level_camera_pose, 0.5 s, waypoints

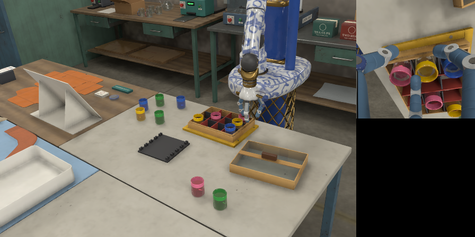R 260 781 1433, 1 100 0, -99 1 -11, 55, tips 0 -35 146, 31 18 147, -31 18 146. Base. Camera 887, -4 47 88, 100 8 0
R565695608501600500401501489055t500500500i500500500m500500500 B500500500

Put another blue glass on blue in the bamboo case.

R527695633501600500401501487061t500497501i502501500m497501501
